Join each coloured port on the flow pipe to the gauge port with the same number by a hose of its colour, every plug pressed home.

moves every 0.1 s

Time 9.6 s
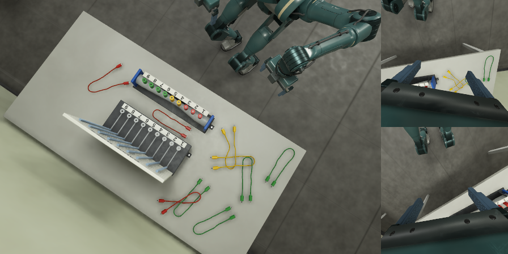C582 R514730405499600500556501417110e501688477 L580727328499600500556500417110e645687362

hold
hold
L500501499499501501500
L501502496497502501500
L502502494496502502500
L501503492494503503500
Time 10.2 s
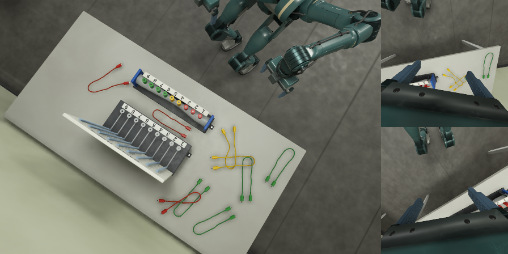C582 R514730405499600500556501417110e501688477 L581728326497600495554498416110e647688362

L501504490492505504500
L500504488490507505500e513507502
L498503486488509506500e515509502
L497503486486510507500e516512501
L494502486484512508500e518515501
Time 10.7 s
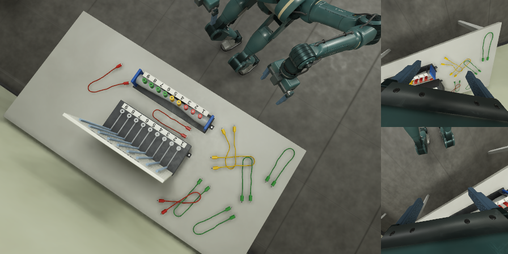C582 R514730405499600500556501417110e501688477 L580730319483595475541484410110e654693363

L490499486482514508500
L486496487480515509500
L482492490479516510500
L478486493476518511500e514524497
L473479496474519512500
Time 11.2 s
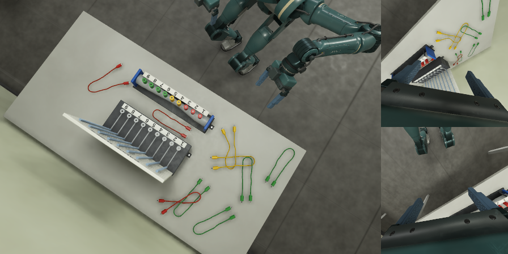C582 R514730405499600500556501417110e501688477 L570725313455573449519452414110e663705361

L470470500473518515500
L469460503472517518500
L470449507470515521500e503531491
L473440510470513523500e497531488
L478435513472512525500e494528488
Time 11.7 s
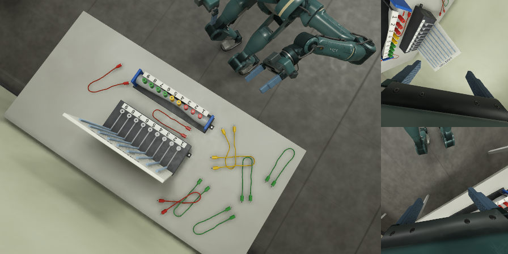C582 R514730405499600500556501417110e501688477 L554698317421517441524420445110e665721357

L485436514475511526500e491523489
L489441516477510525500e491520489
L491451518478510521500e490514490
L491463521479510517500e491510492
L490473523480511513500e491508493
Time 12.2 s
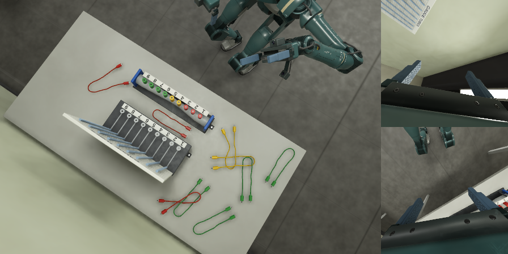C582 R514730405499600500556501417110e501688477 L549672327415463463548417473110e660730351

L486484527480512508500
L482493531478513505500
L479501535477513501500e485507491
Re500498500 L476509540474513497500e484503491
Re501499500 L473516543471513494500e481501490
